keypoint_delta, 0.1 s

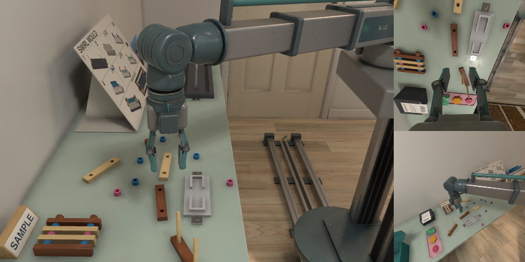R -53 405 575, -1 100 0, 99 0 17, 42. Camera 554, 0 50 86, 100 -1 0

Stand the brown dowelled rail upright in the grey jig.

R519512433503500490497500510
